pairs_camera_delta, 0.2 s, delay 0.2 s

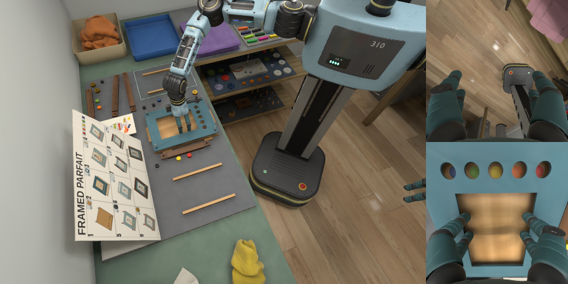R -136 -88 1029, 0 54 84, 34 79 -51, 84, tips 19 -51 132, 19 49 132, -19 50 132, -19 -51 132. L 592 162 624, 1 54 84, -91 -35 23, 112, tips 19 66 131, 19 -66 131, -19 -66 131, -19 66 131. Base. Camera 1636, -1 -54 -84

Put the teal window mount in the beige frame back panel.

R: position x=+0 y=+1 z=+2 rotation rx=-0.1 ry=-0.1 rz=+0.0 grip=+8 thumb thumb_x=+0 thumb_y=+1 thumb_z=-1 index index_x=+0 index_y=+1 index_z=-1 middle middle_x=+0 middle_y=+1 middle_z=-1 ring ring_x=+0 ring_y=+0 ring_z=-1 | L: position x=+0 y=+0 z=+0 rotation rx=+0.0 ry=+0.0 rz=+0.0 | base forward=+0 left=+0 turn_left=+0.0
